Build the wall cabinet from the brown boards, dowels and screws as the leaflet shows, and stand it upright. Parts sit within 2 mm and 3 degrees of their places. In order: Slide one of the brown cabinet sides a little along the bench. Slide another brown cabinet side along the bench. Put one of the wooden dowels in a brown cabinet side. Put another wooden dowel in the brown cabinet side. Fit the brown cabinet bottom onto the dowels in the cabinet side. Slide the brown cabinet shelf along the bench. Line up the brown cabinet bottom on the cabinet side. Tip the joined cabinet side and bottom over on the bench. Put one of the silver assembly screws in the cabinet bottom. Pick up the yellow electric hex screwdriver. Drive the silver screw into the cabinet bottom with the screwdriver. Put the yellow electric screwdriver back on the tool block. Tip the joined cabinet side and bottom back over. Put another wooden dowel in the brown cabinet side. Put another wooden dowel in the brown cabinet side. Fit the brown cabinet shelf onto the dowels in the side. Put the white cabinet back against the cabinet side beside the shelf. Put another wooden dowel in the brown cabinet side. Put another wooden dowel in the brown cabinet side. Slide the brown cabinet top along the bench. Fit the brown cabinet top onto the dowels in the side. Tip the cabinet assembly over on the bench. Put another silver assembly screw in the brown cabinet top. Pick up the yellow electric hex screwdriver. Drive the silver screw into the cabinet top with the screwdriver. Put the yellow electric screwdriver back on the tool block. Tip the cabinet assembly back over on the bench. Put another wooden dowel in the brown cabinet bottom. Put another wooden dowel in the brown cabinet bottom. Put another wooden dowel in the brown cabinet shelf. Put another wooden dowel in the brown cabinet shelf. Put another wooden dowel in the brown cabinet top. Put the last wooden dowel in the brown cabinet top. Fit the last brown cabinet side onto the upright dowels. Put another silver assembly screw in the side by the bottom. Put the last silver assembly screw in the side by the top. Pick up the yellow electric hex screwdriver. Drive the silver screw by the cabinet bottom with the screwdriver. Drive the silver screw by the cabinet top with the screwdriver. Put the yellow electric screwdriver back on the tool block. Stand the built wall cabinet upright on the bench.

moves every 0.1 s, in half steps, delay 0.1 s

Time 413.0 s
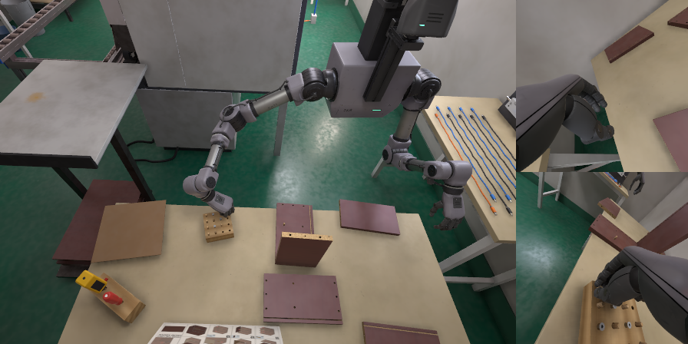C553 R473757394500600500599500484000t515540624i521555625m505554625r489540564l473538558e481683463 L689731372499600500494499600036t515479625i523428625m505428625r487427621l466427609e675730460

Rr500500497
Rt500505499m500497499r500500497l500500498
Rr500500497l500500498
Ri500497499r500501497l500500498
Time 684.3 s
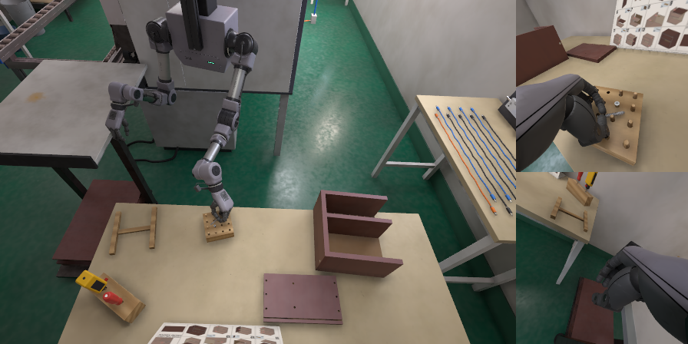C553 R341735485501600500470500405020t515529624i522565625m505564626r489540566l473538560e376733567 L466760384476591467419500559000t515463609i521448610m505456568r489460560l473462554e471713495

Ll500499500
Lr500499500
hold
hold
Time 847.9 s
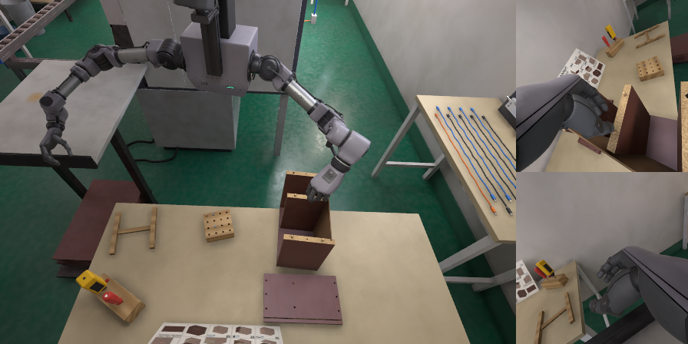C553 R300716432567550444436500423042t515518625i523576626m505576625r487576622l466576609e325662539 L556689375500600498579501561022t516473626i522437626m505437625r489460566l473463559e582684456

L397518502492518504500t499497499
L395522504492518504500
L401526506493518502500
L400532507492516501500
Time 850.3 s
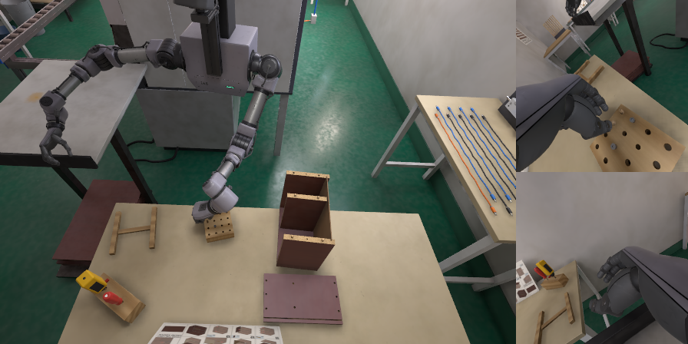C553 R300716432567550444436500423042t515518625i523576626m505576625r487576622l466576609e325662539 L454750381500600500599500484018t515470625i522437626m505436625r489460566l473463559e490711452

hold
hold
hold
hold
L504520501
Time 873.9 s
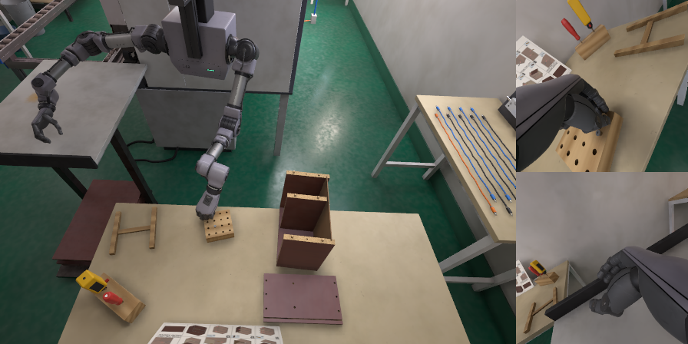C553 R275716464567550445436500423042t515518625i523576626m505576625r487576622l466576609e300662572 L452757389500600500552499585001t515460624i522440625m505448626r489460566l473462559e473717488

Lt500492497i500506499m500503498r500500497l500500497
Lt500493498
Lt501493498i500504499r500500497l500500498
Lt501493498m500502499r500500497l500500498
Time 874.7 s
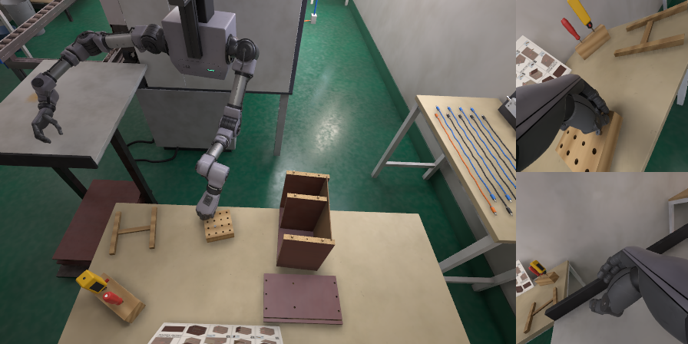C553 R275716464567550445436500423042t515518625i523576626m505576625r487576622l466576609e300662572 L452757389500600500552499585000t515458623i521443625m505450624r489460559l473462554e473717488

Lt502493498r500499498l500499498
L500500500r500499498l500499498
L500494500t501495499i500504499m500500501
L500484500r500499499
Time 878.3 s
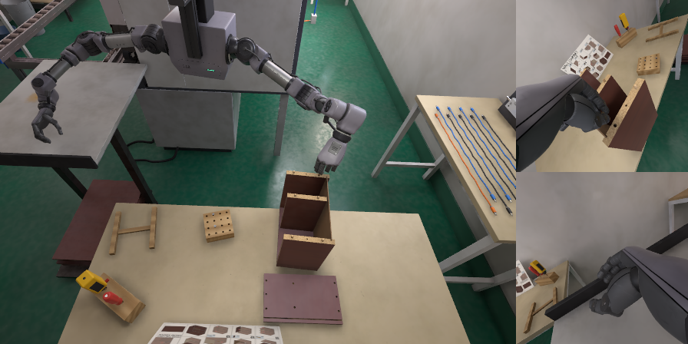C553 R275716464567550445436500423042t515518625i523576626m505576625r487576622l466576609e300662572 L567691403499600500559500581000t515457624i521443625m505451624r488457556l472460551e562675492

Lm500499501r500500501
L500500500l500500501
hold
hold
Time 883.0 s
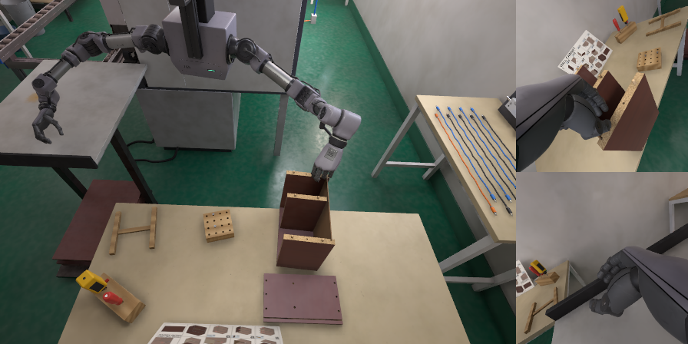C553 R275716464567549445436500423042t515518625i523576626m505576625r487576622l466576609e300663572 L566696401502600500558498581015t515468624i522438625m505438625r489460566l473463560e562678493

L493532502t500503502
L494522500
L498508499499500504500
L501494498
L498470499
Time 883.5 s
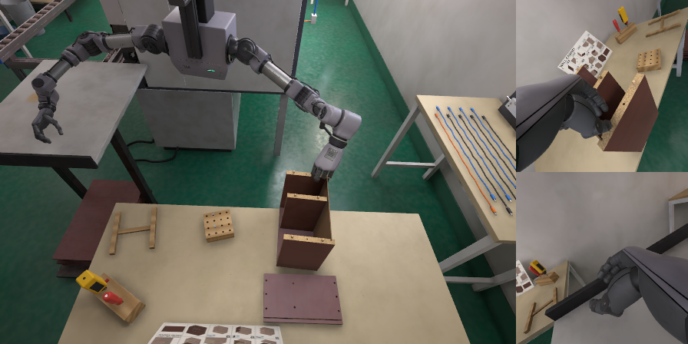C553 R275716464567550445436500423042t515518625i523576626m505576625r487576622l466576609e300663572 L566696401501600501559499581016t514469625i522438625m505438625r489460566l473463560e561677491

L492450501t501501500
L459452502501504496500t500499499
L424470507504508493500t500498499
L403492513505508491500
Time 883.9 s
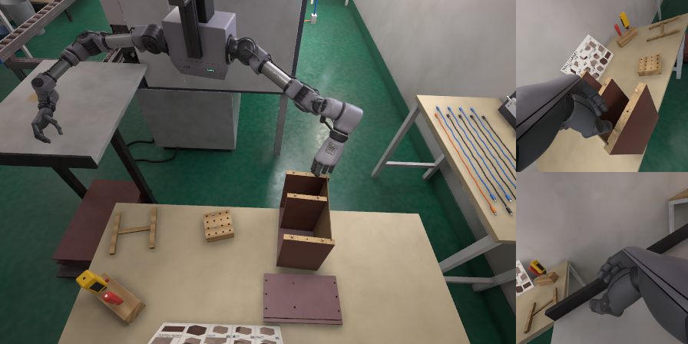C553 R275716464567550445436500423042t515518625i523576626m505576625r487576622l466576609e300662572 L560687402503600501560498580017t515470625i522438625m505438625r489460566l473463560e559677488

L399508517505504491500
L407520521506500492500
L410532524506496492500
L416546526505492494500
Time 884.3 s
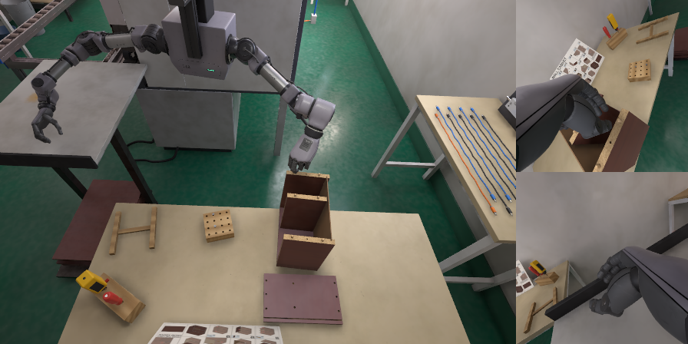C553 R275716464567550445436500423042t515518625i523576626m505576625r487576622l466576609e300662572 L540689406510599504561491579016t515469625i522438625m505438625r489460566l473463560e554686488

L424558528505490494500
L435568531504488493500
L445574535501488493500
L458582538498490493500
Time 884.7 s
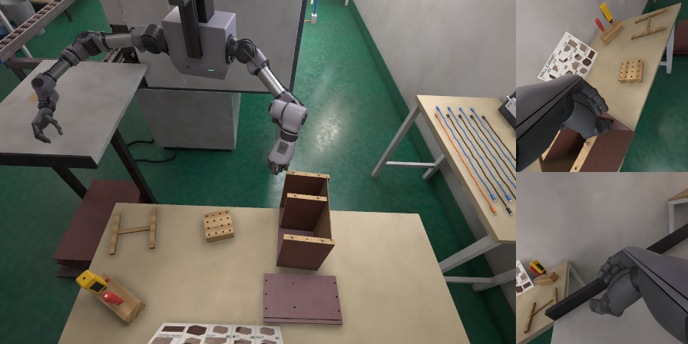C553 R275715464567550445436500423042t515518625i523576626m505576625r487576622l466576609e300662572 L524702412515599508554485583016t515469625i522438625m505438625r489460566l473463560e547700492

L471586538496494492500
L482590537496496492500
L492592535496498492500
L501596533495500493500
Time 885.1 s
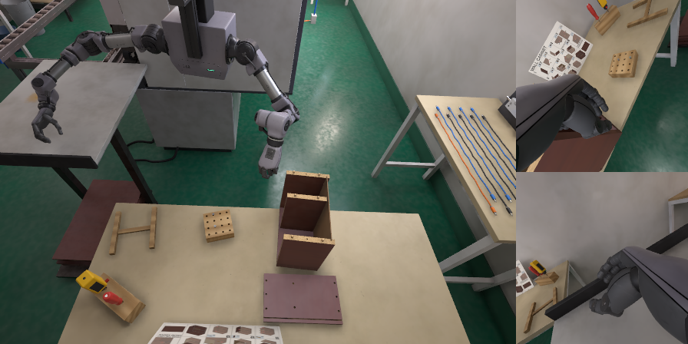C553 R275716464567550445436500423042t515518625i523576626m505576625r487576622l466576609e300662572 L519720420520598506549485586016t515469625i522438625m505438625r489460566l473463560e544711505

L510594529495500496500
L515594526497498497500
L518594525498496499500
L518594528500494500500
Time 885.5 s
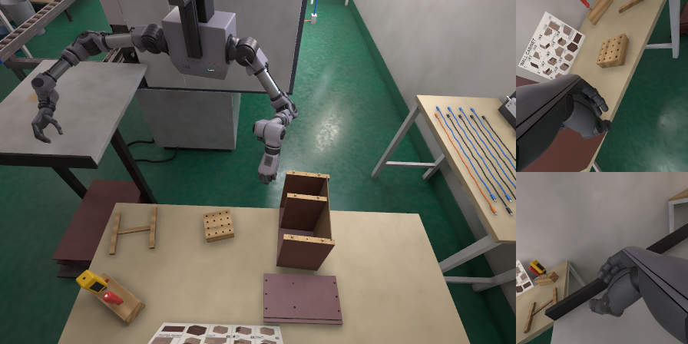C553 R275716464567550445436500423042t515518625i523576626m505576625r487576622l466576609e300662572 L521741426523597504548485587016t515469625i522438625m505438625r489460566l473463560e545716520

L520588530502494501500
L518574525502494501500
L514554517
L508530509500498500500
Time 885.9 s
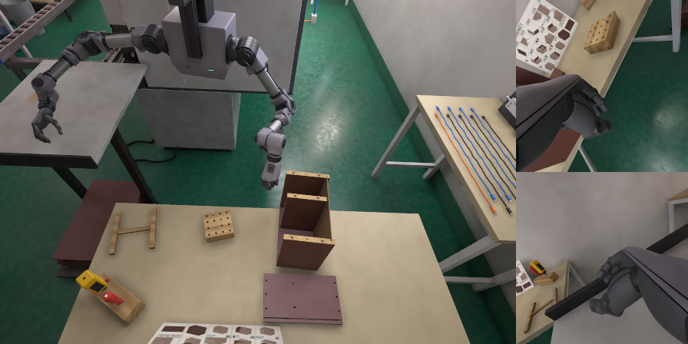C553 R275716464567550445436500423042t515518625i523576626m505576625r487576622l466576609e300662572 L525758432522597506544485589016t515469625i522438625m505438625r489460566l473463560e544718529

hold
hold
hold
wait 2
R500496500 L500496500
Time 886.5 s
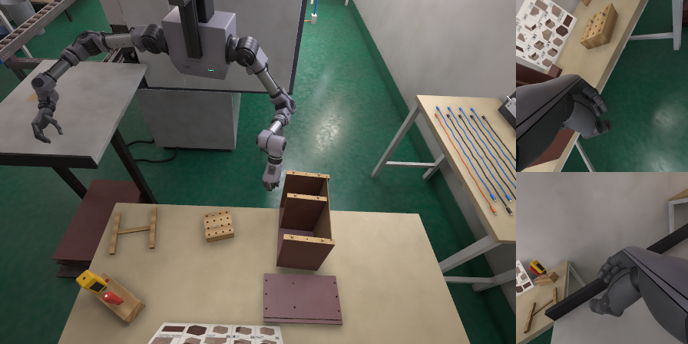C553 R275716464567550445436500423042t515518625i523576626m505576625r487576622l466576609e300662572 L526760433522597506544485589016t515469625i522438625m505438625r489460566l473463560e544718529

R500490500e500490500 L500490500e498490499
R500482500e500482500 L500482500e496482499
R500474500e500474500 L500474500e496474499
R500468500e500468500 L500468500e498468499
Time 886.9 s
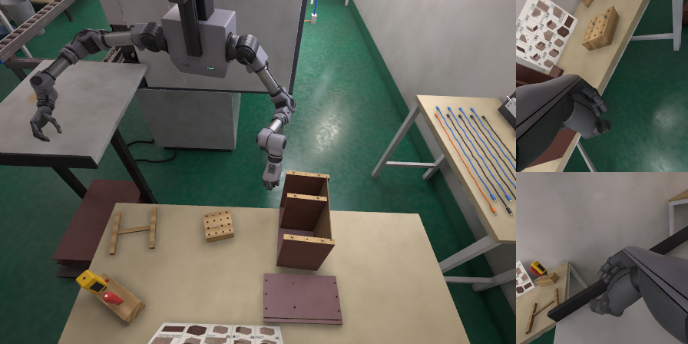C553 R275712464567550445436500423042t515518625i523576626m505576625r487576622l466576609e300659572 L526756433522597506543485589016t515469625i522438625m505438625r489460566l473463560e544715529

R500460500e500460500 L500460500e498462499
R500454500e500452500 L500454500e501456498
R500448500e498444499 L500448500e504454498
R500450500e498444499 L500450500e505454497
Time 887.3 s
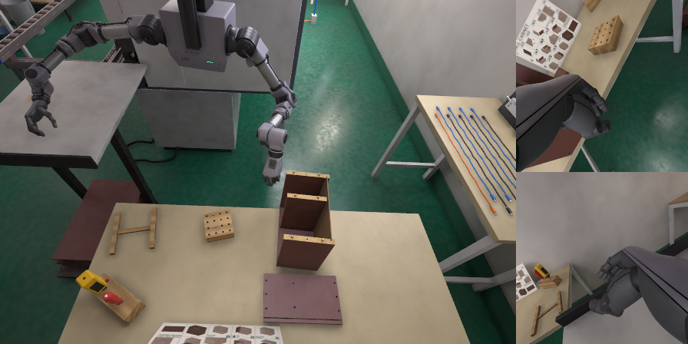C553 R275702464567550445436500423042t515518625i523576626m505576625r487576622l466576609e300648571 L526747433522597506543485589016t515469625i522438625m505438625r489460566l473463560e545705529

R500456500e500454500 L500456500e501458498
R502460501e500460500 L500460500e498460499
R502460501e500460500 L500460500e498460499
R500458500e500458500 L500458500e498458499
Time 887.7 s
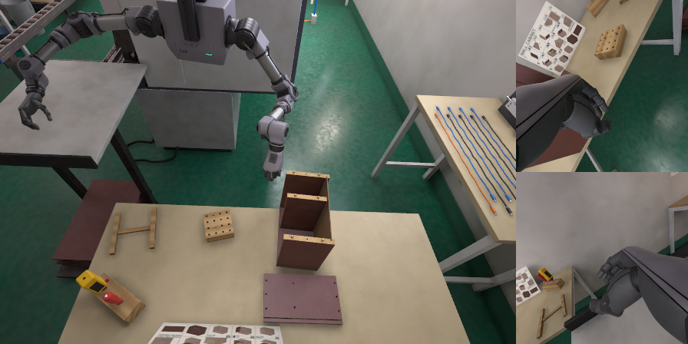C553 R275692464567550445436500423042t515518625i523576626m505576625r487576622l466576609e300638571 L526737433522597506544485589016t515469625i522438625m505438625r489460566l473463560e545696529

R500458500e500458500 L500456500e500458500
R500460500e500462500 L500460500e498460499
R500458500e500458500 L500458500e500460500
R500460500e500460500 L500460500e500460500
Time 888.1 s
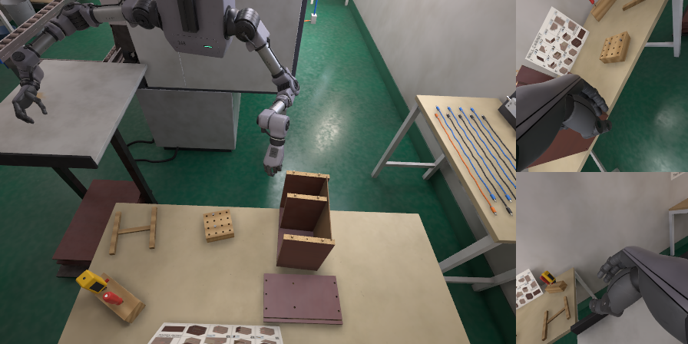C553 R275683464567550445436500423042t515518625i523576626m505576625r487576622l466576609e300629571 L526728433522597506543485589016t515469625i522438625m505438625r489460566l473463560e545687529

R500462500e500462500 L500460500e498460499
R500460500e500462500 L502462501e497460500
R500458500e500458500 L500460500e500460500
R500456500e500456500 L500456500e501458498
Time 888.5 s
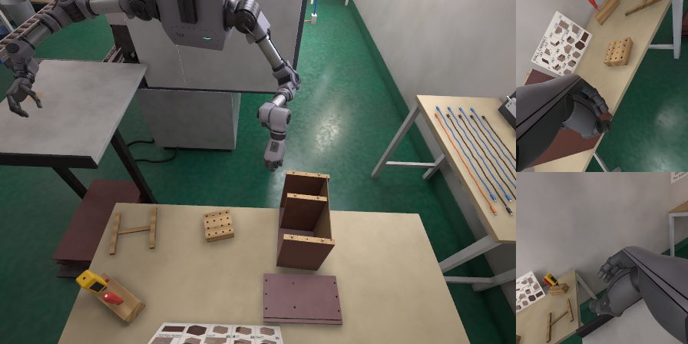C553 R275674464567550445436500423042t515518625i523576626m505576625r487576622l466576609e300621571 L526719433522597506544485589016t515469625i522438625m505438625r489460566l473463560e545678529

R500462500e500460500 L500460500e498460499
R500462500e500462500 L500462500e497460500
R500456500e500456500 L500458500e498458499
R500458500e500458500 L500458500e498458499
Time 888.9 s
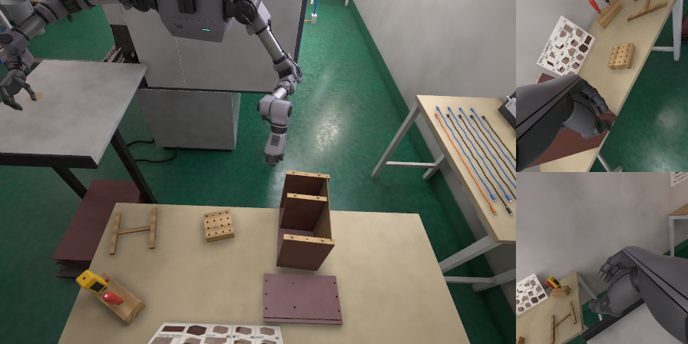C553 R275666464567550445436500423042t515518625i523576626m505576625r487576622l466576609e300612571 L526710433522597506544485589016t515469625i522438625m505438625r489460566l473463560e545669529

R500458500e500458500 L500456500e500458500
R500458500e500456500 L500458500e500458500
R500460500e500460500 L500460500e498460499
R500460500e500460500 L500460500e500458500
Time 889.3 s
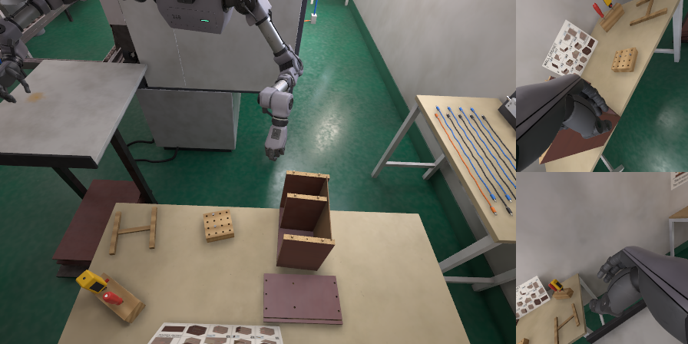C553 R275656464567550445436500423042t515518625i523576626m505576625r487576622l466576609e300603571 L526701433522597506544485589016t515469625i522438625m505438625r489460566l473463560e545660529

R500458500e500458500 L500458500e500460500
R500458500e500458500 L500460500e500460500
R499460502e500460500 L500460500e498460499
R500460500e500460500 L502460501e500460500
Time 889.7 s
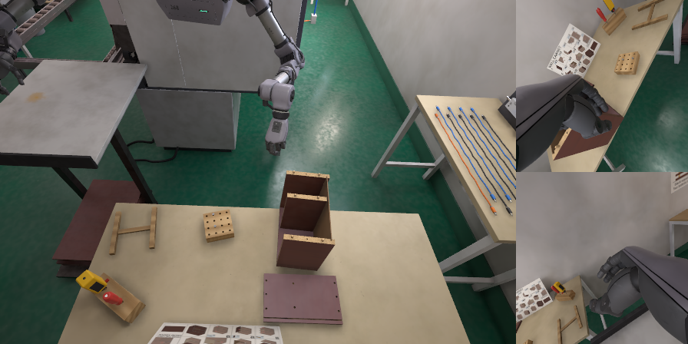C553 R275648464567550445436500423042t515518625i523576626m505576625r487576622l466576609e300594571 L526692433522597506544485589016t515469625i522438625m505438625r489460566l473463560e545651529

R500460500e500460500 L500460500e500460500
R500462500e500462500 L500462500e498462499
R500462500e500462500 L500462500e498462499
R500462500e500462500 L500460500e498460499
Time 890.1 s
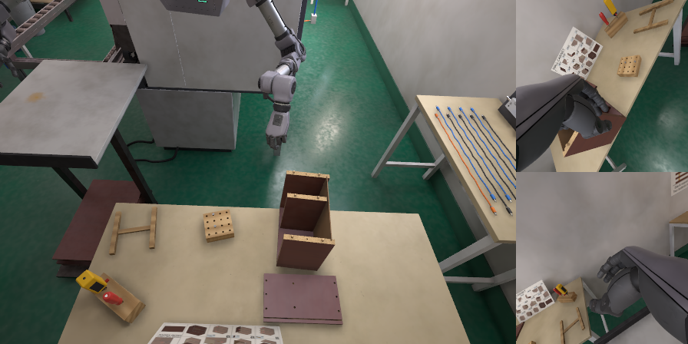C553 R275639464567550445436500423042t515518625i523576626m505576625r487576622l466576609e300585571 L526684433522597506544485589016t515469625i522438625m505438625r489460566l473463560e545643529

R500462500e500464500 L500462500e497460500
R500466500e502470501 L500466500e494462500
R500472500e502478501 L500472500e493468502
R500482500e502484501 L500482500e494478500
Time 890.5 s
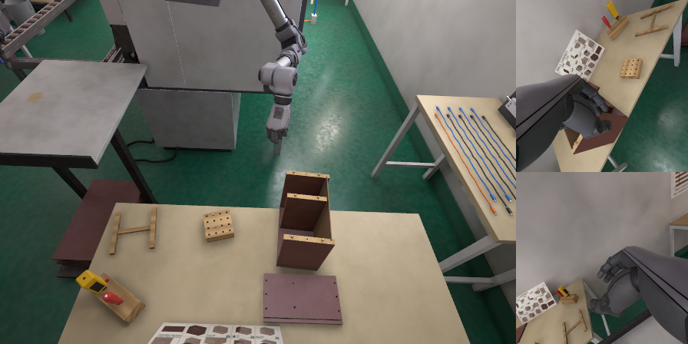C553 R275632464567550445436500423042t515518625i523576626m505576625r487576622l466576609e300579572 L526677433522597506544485589016t515469625i522438625m505438625r489460566l473463560e544635529

R500488500 L500488500e497488500
hold
hold
hold
hold
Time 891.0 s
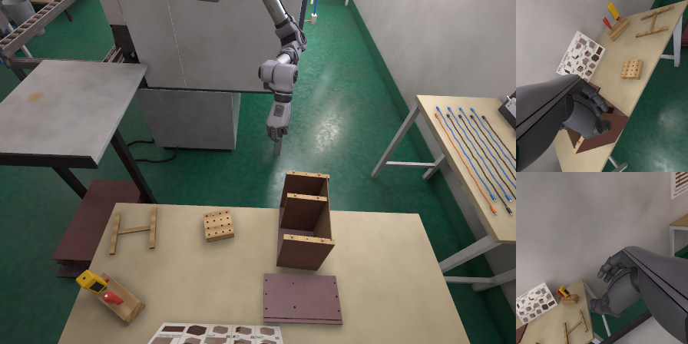C553 R275631464567550445436500423042t515518625i523576626m505576625r487576622l466576609e300578572 L526675433522597506544485589016t515469625i522438625m505438625r489460566l473463560e544633529

B500501499
B501504497
L502500501 B503510493
B504516489
B506523485
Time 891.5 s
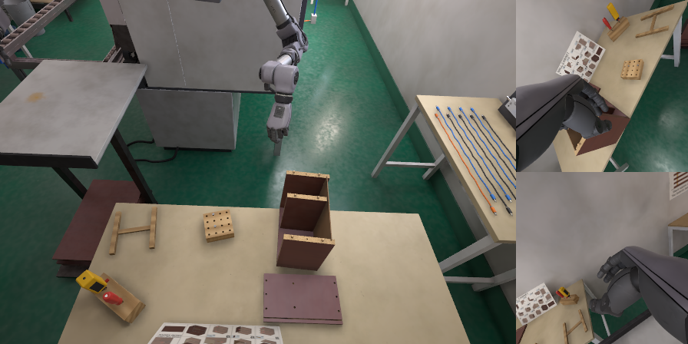C553 R276631466566550443435500424042t515518625i523576626m505576625r487576622l466576609e304578573 L527675430522597505545485588016t515469625i522438625m505438625r489460566l473463560e547633526

B507528480
B509534476
B510539472
B512544469
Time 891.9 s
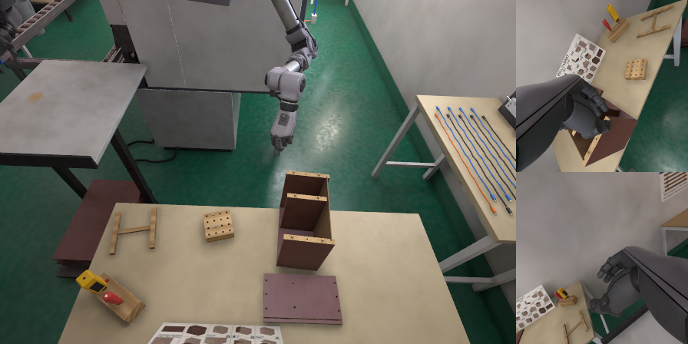C553 R283631471562550439430500429042t515518625i523576626m505576625r487576622l466576609e318578575 L531675417523597504551485585016t515469625i522438625m505438625r489460566l473463560e558633512

B513548466
B515553462
L501498498 B516557459
B517561457
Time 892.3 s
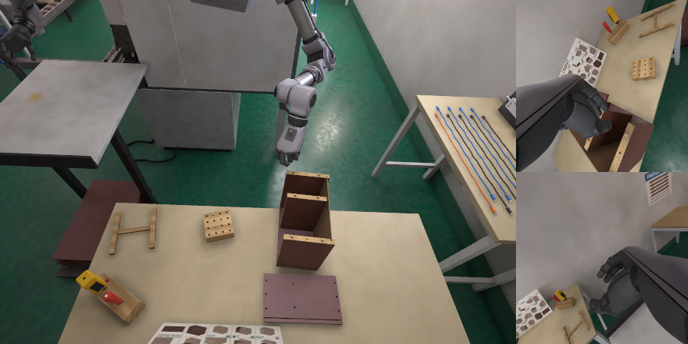C553 R295631478554550432422500437042t515518625i523576626m505576625r487576622l466576609e341577578 L535675398523597501560485578016t515469625i522438625m505438625r489460566l473463560e572633488

B518564454
B519566452
B519567452
B520570450
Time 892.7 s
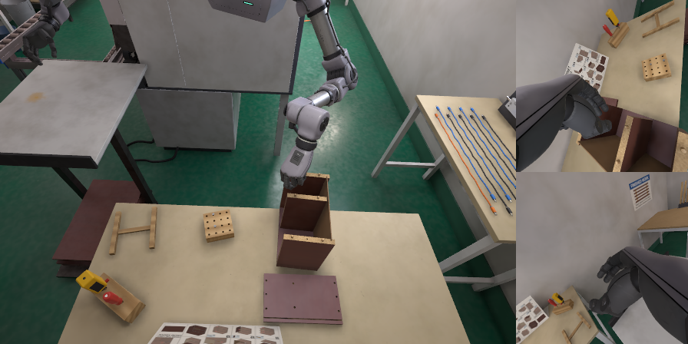C553 R311630485544550425414500449042t515518625i523576626m505576625r487576622l466576609e371577578 L537676372523597498571485569016t515469625i522438625m505438625r489460566l473463560e587633456

B520570450
B521572448
B521571449
B521572449
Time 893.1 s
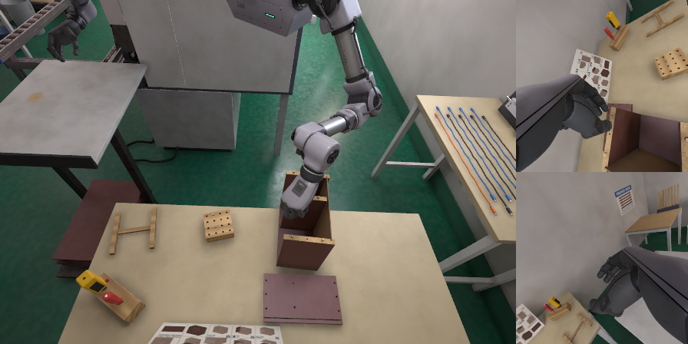C553 R329631490532550419407500463042t515518625i523576626m505576625r487576622l466576609e403577573 L535675343522597495580485557016t515469625i522438625m505438625r489460566l473463560e597633419

B519568451
B519568451
B519566453
B518563456
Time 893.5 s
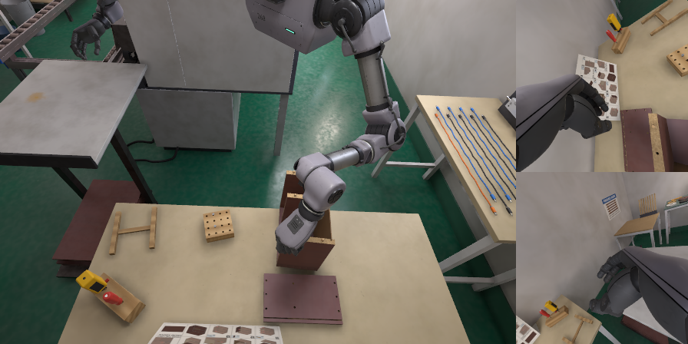C553 R347631492520550416403500477042t515518625i523576626m505576625r487576622l466576609e432577563 L530675317521597491588485545016t515469625i522438625m505438625r489460566l473463560e602633383

B517559458
B516557459
B515553462
B513549465
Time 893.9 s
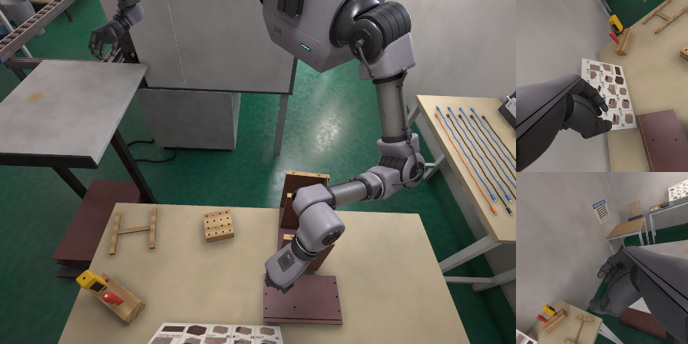C553 R362631492510550414401500488042t515518625i523576626m505576625r487576622l466576609e455577552 L522675296520597489593485534016t515469625i522438625m505438625r489460566l473463560e602633353

B512544468
B510539472
B508533476
B507527481
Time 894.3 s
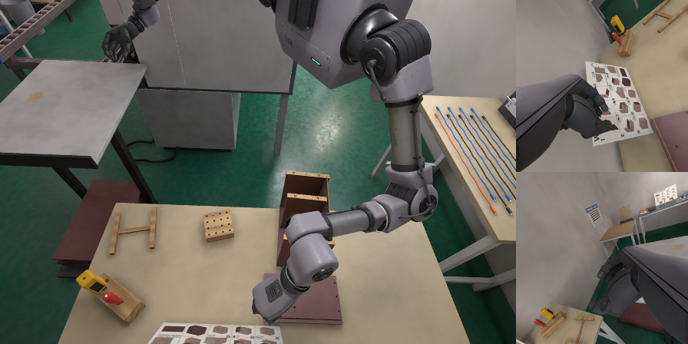C553 R373631491502550413400500497042t515518625i523576626m505576625r487576622l466576609e470577543 L515675281519597487595485526016t515469625i522438625m505438625r489460566l473463560e600633332

B506521485
B504516489
B502510493
hold
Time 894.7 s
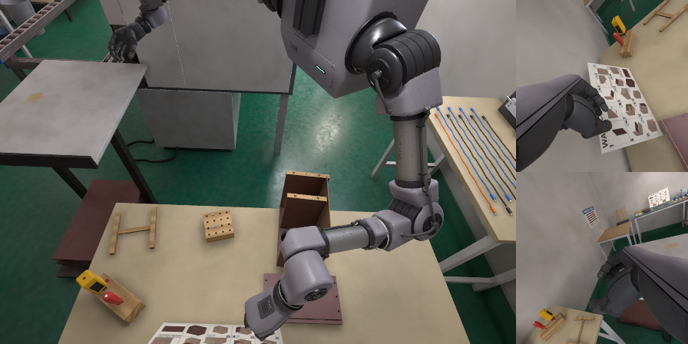C553 R377631490499550413400500500042t515518625i523576626m505576625r487576622l466576609e476577538 L512675276519597486596485523016t515469625i522438625m505438625r489460566l473463560e598633323

hold
hold
hold
hold
Lt500502500i500497501m500499501
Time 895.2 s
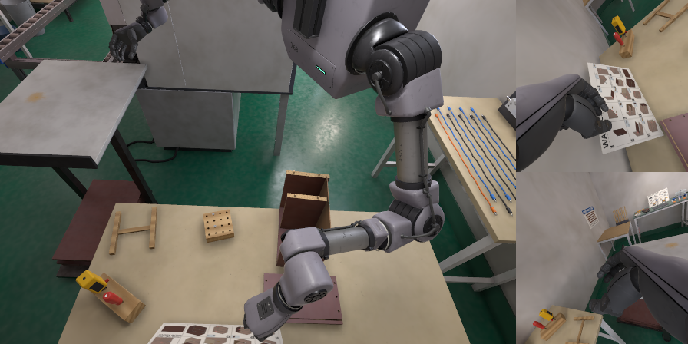C553 R377631490499550413400500500042t515518625i523576626m505576625r487576622l466576609e476578538 L512675276518597486596485523016t515469625i522438625m505438625r489460566l473463560e598633323

Lt500511502i501486503m500492502r500501506l500500502
Lt500527502i503471502m500477503r500497529l501503516
Lt500536499i503466499m500467501r498468552l498487540
Lt500531496i503473496m500468498r496441546l491453545
Lm500478497r495445523l487434523
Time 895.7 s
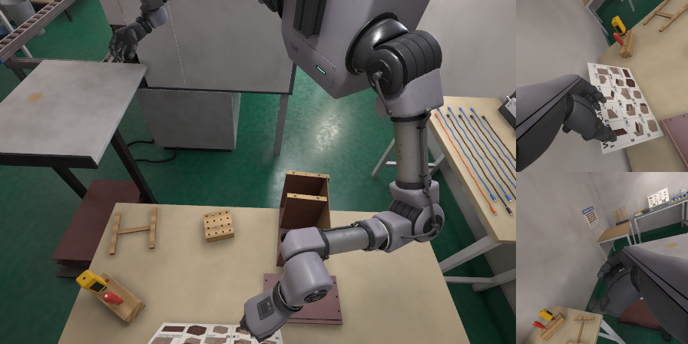C553 R377631490499550413400500500042t515518625i523576626m505576625r487576622l466576609e476578538 L512675276518597486596485523079t515500626i525404627m505409628r488444611l473459592e598633323

Lr497468504l490451501
Lm500496499r499484498l496482495
Lr499492499l499494497
L502514507
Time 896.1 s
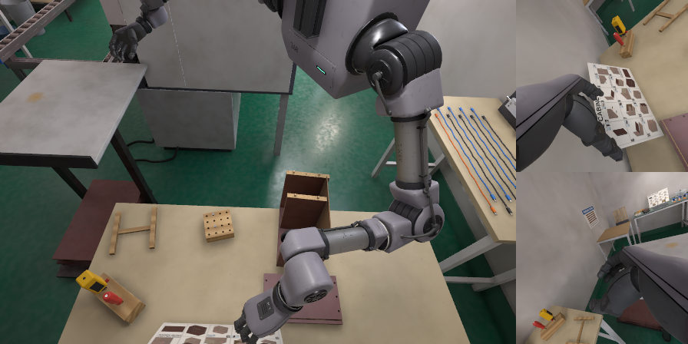C553 R377631490499550413400500500042t515518625i523576626m505576625r487576622l466576609e476578538 L512675276518597486596485523096t515512623i526397625m505394625r484396622l461401605e598633323

L507538516503504500500
L511564527505506497500
L514578533505506497500
L515588538505506497500
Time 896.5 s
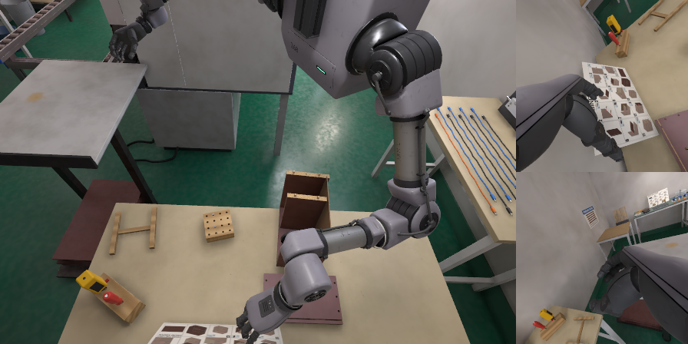C553 R377631490499550413400500500042t515518625i523576626m505576625r487576622l466576609e476578538 L514685280519597488597483519096t515512623i526397625m505393625r484393622l460398603e598638330

L516590540505508497500
L513586537504508498500
L515590538507506498500
L515590538507506498500
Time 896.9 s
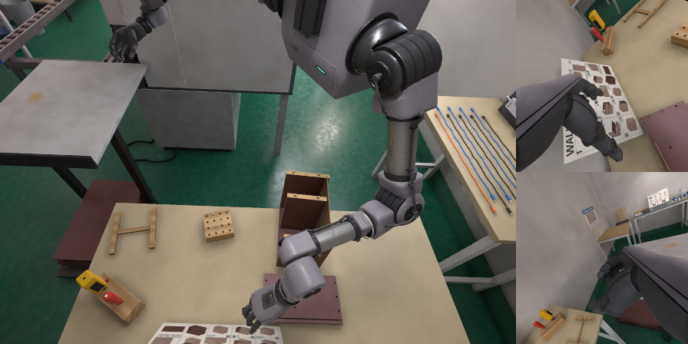C553 R377631490499550413400500500042t515518625i523576626m505576625r487576622l466576609e476577538 L517704288521597491597480513096t515512623i526397625m505393625r484394622l460398603e596643341

L515588538505508497500
L515586538505508497500
L513586537505506497500
L513586537505506497500
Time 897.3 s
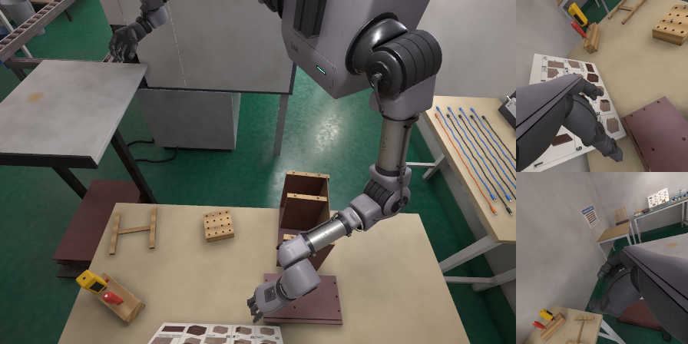C553 R377631490499550413400500500042t515518625i523576626m505576625r487576622l466576609e476578538 L520723297523597495597477507096t515512623i526397625m505393625r484394622l460398603e591646348

L515588538507506498500
L515588538507508498500
L515588538504508498500
L513578534504506498500
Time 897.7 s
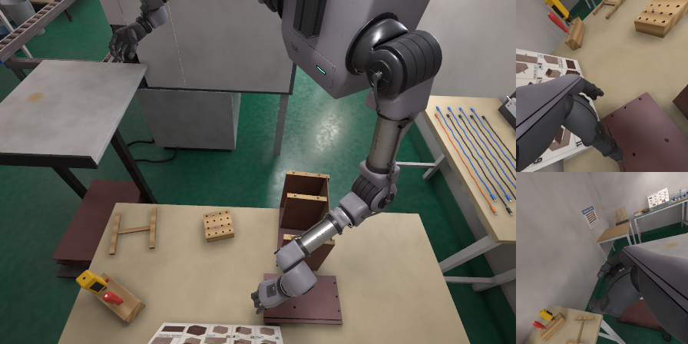C553 R377631490499550413400500500042t515518625i523576626m505576625r487576622l466576609e476578538 L524743305525597498597475501096t515512623i526397625m505393625r484394622l460398603e583648352

L509560526504504498500
L507536514
L502514507
hold
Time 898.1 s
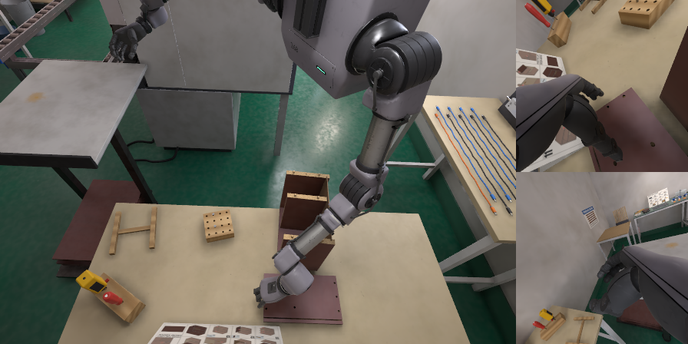C553 R377631490499550413400500500042t515518625i523576626m505576625r487576622l466576609e476577538 L526754310526597499597474498096t515512623i526397625m505393625r484394622l460398603e578649352

hold
hold
hold
L500512500
L498524499
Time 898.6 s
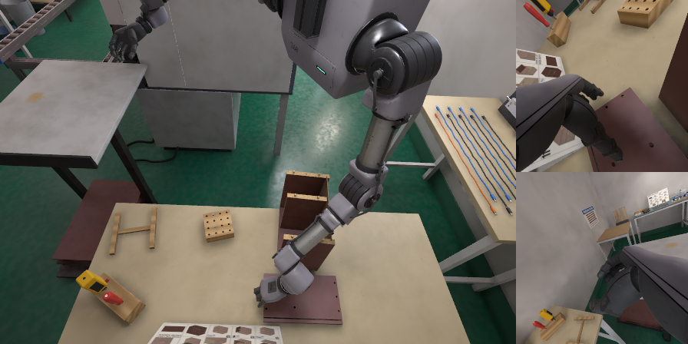C553 R377631490499550413400500500042t515518625i523576626m505576625r487576622l466576609e476578538 L526754310526597499597474498096t515512623i526397625m505393625r484394622l460398603e577649352

L498534499
L500540497
L504536498501502498500
L508526499
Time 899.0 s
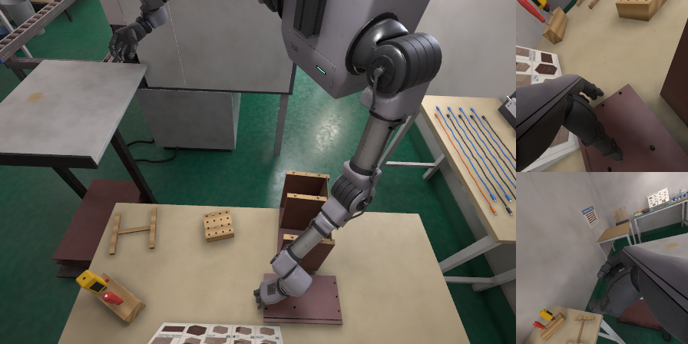C553 R377631490499550413400500500042t515518625i523576626m505576625r487576622l466576609e476578538 L526762310526597500597474498096t515512623i526397625m505393625r484394622l460398603e568648348

L517514499
L527504499
L545500499i500498499
L567502498
